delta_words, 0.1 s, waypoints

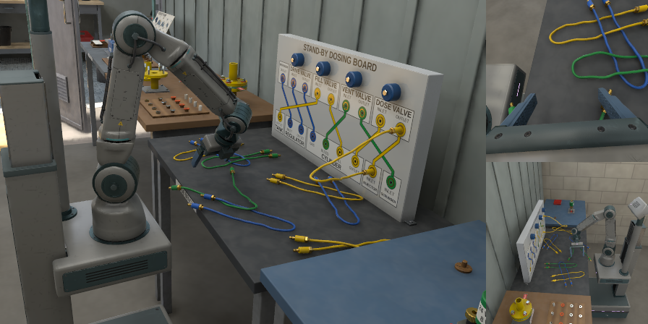R -76 546 1366, -35 78 52, 84 1 55, 103. Base. Camera 604, 2 37 93, 100 -4 0

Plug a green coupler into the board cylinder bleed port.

R right 24 down 11 away 12 tipaway 1 cw 11 open 1 B501500500
